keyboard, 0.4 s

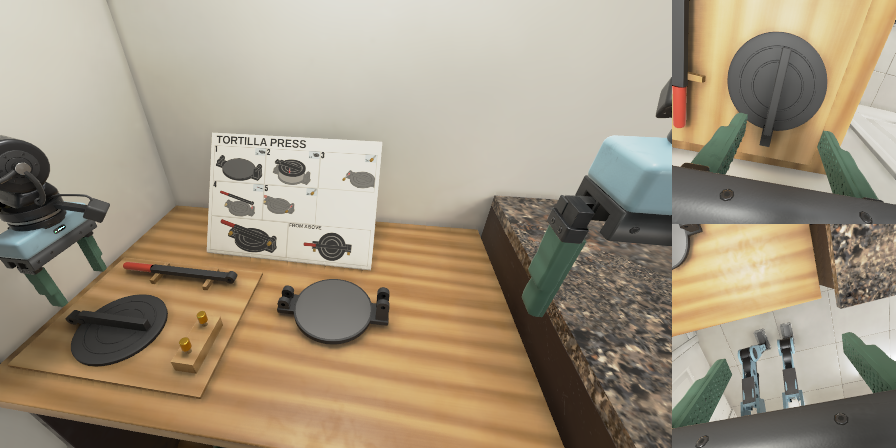R 215 182 156, 1 100 1, 99 0 -17, 110. L -428 369 372, 0 100 -1, -14 -1 -99, 71. Base. Head 8 34. Camera 1312, 0 56 83, 100 0 0

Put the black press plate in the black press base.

L> d2 f12 w2 x3
